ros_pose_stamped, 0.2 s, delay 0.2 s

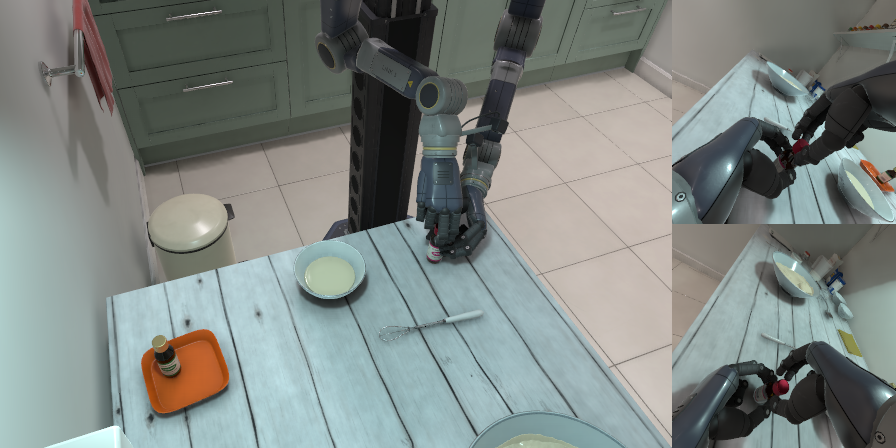R 388 -115 87, 1 0 -100, 94 -34 0, 30, tips 15 24 124, 24 69 126, 6 70 126, -10 40 66, -22 39 59. L 385 -113 46, 20 -93 -30, -98 -21 -1, 22, tips 15 -29 124, 25 -66 125, 7 -67 124, -11 -43 56, -22 -41 51. Camera 946 -524 786, -65 23 -72, 33 94 0
right_pose: {position: {x: 0.3877, y: -0.1153, z: 0.0867}, orientation: {x: 0.819, y: 0.573, z: 0.002, w: 0.001}}
right_gripper: {position: 0.0302}
right_thumb: {thumb_x: 0.0153, thumb_y: 0.0244, thumb_z: 0.1241}
right_index: {index_x: 0.0237, index_y: 0.0694, index_z: 0.1257}
right_middle: {middle_x: 0.0060, middle_y: 0.0696, middle_z: 0.1256}
right_ring: {ring_x: -0.0097, ring_y: 0.0398, ring_z: 0.0661}
right_little: {little_x: -0.0215, little_y: 0.0387, little_z: 0.0591}
left_pose: {position: {x: 0.3848, y: -0.1129, z: 0.0465}, orientation: {x: 0.626, y: -0.509, z: 0.461, w: 0.369}}
left_gripper: {position: 0.0222}
left_thumb: {thumb_x: 0.0146, thumb_y: -0.0295, thumb_z: 0.1236}
left_index: {index_x: 0.0247, index_y: -0.0663, index_z: 0.1251}
left_middle: {middle_x: 0.0067, middle_y: -0.0671, middle_z: 0.1244}
left_ring: {ring_x: -0.0105, ring_y: -0.0428, ring_z: 0.0558}
left_little: {little_x: -0.0219, little_y: -0.0414, little_z: 0.0510}

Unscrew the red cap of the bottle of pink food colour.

right_pose: {position: {x: 0.3862, y: -0.1145, z: 0.0857}, orientation: {x: 0.819, y: 0.573, z: 0.002, w: 0.001}}
right_gripper: {position: 0.0156}
right_thumb: {thumb_x: 0.0154, thumb_y: 0.0307, thumb_z: 0.1241}
right_index: {index_x: 0.0237, index_y: 0.0595, index_z: 0.1247}
right_middle: {middle_x: 0.0060, middle_y: 0.0597, middle_z: 0.1247}
right_ring: {ring_x: -0.0097, ring_y: 0.0398, ring_z: 0.0662}
right_little: {little_x: -0.0213, little_y: 0.0387, little_z: 0.0591}
left_pose: {position: {x: 0.3841, y: -0.1123, z: 0.0426}, orientation: {x: 0.628, y: -0.510, z: 0.459, w: 0.368}}
left_gripper: {position: 0.0076}
left_thumb: {thumb_x: 0.0164, thumb_y: -0.0694, thumb_z: 0.1036}
left_index: {index_x: 0.0210, index_y: -0.0443, index_z: 0.1169}
left_middle: {middle_x: 0.0053, middle_y: -0.0455, middle_z: 0.1151}
left_ring: {ring_x: -0.0108, ring_y: -0.0430, ring_z: 0.0554}
left_little: {little_x: -0.0211, little_y: -0.0405, little_z: 0.0518}
